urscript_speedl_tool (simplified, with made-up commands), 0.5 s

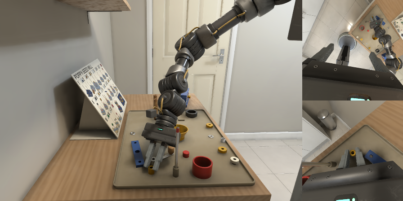R -1 383 495, -33 71 -63, -88 0 47, 19. L 240 -157 423, 0 100 0, -51 0 86, 110. Base. Camera 1275, 0 34 94, 100 1 0

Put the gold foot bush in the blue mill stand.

right: speedl(in_tool([0.009, 0.002, -0.027, -0.05, 0.00, 0.06]), a=5)
right: rq_move(235)
left: speedl(in_tool([0.000, 0.000, 0.000, 0.00, 0.00, 0.00]), a=5)
left: rq_move(0)
set_base([0.000, 0.000, 0.000])
